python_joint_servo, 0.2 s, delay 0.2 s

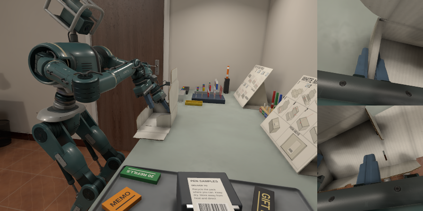R joints 76 31 -76 114 62 -88 89, 460 -54 905, 36 15 -92, -13 -97 -21, 0. L joints 74 44 -92 114 37 -74 79, 515 155 829, 60 1 -80, 0 -100 -2, 9. Torso joints 332. Base. Camera 699 -957 1165, -21 94 -27, 98 22 1
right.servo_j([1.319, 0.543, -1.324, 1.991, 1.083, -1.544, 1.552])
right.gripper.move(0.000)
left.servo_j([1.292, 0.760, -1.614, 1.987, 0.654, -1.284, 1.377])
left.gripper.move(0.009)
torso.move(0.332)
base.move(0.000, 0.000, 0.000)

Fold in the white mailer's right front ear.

right.servo_j([1.367, 0.624, -1.356, 2.161, 1.251, -1.701, 1.496])
left.servo_j([1.296, 0.760, -1.614, 1.989, 0.655, -1.289, 1.374])
left.gripper.move(0.000)
torso.move(0.330)
